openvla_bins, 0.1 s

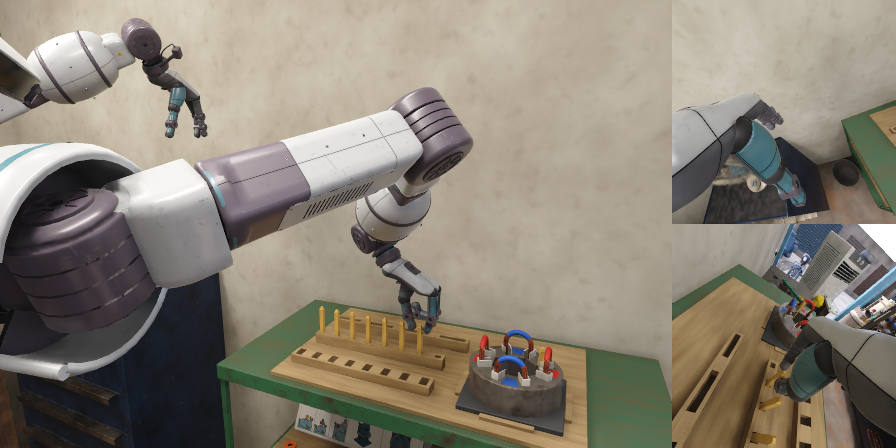R 204 245 1092, 3 98 20, 81 9 -57, 7, tips 21 38 153, 24 76 155, 9 55 93. L -413 -256 1239, 3 98 20, -30 20 -93, 119, tips 21 14 152, 30 -130 154, 6 -130 154. Base. Camera 582, -3 -98 -20

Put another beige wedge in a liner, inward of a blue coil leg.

128 128 128 128 128 128 4 128 128 128 128 127 128 128 128 128 128 128 128 128 128 128 255 128 128 128 128 128 128 128 128 128 128 128 128
